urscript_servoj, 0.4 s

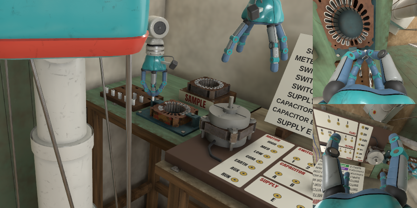R joints 82 22 -80 88 84 -82 -8, 419 -6 322, 0 0 -100, 0 100 0, 126, tips 0 -73 123, 72 0 123, 0 72 123, -72 0 123. L joints -3 18 7 96 25 -96 66, 314 396 84, -1 -12 -99, -32 -94 12, 10, tips 0 12 123, 8 0 123, 0 -11 123, -9 0 123. Torso joints 681. Base. Camera -24 -689 534, 28 87 -40, 96 -28 6
servoj([1.4310, 0.3765, -1.3915, 1.5339, 1.4666, -1.4354, -0.1352]) # right
rq_move(0) # right
set_thumb([0.000, -0.073, 0.123]) # right
set_index([0.072, 0.000, 0.123]) # right
set_middle([0.000, 0.072, 0.123]) # right
set_ring([-0.072, 0.000, 0.123]) # right
servoj([-0.0585, 0.3149, 0.1215, 1.6671, 0.4395, -1.6693, 1.1498]) # left
rq_move(234) # left
set_thumb([0.000, 0.012, 0.123]) # left
set_index([0.008, 0.000, 0.123]) # left
set_middle([0.000, -0.011, 0.123]) # left
set_ring([-0.009, 0.000, 0.123]) # left
set_torso([0.681])
set_base([0.000, 0.000, 0.0000])

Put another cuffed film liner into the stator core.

servoj([1.4314, 0.3759, -1.3915, 1.5348, 1.4664, -1.4358, -0.1336]) # right
servoj([0.0670, 0.3091, -0.1093, 1.6020, 0.4263, -1.7033, 0.9455]) # left
rq_move(255) # left
set_thumb([0.000, 0.009, 0.122]) # left
set_index([0.004, 0.000, 0.121]) # left
set_middle([0.000, -0.006, 0.121]) # left
set_ring([-0.004, 0.000, 0.121]) # left
